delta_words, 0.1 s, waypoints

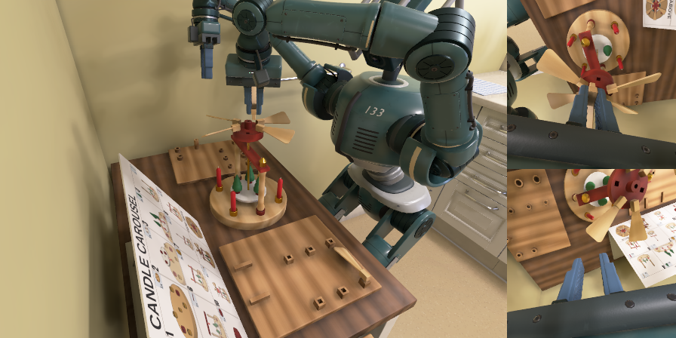R -121 221 788, -1 96 -28, 37 -25 -89, 24. L 7 252 631, 2 96 29, -100 0 7, 11. Base. Camera 1388, 1 55 83, 100 -2 0

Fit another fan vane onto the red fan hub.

R left 20 down 9 away 20 tipaway 5 ccw 1 L left 3 down 3 away 27 tipnear 5 ccw 1 tipleft 1 close 4 B500500500
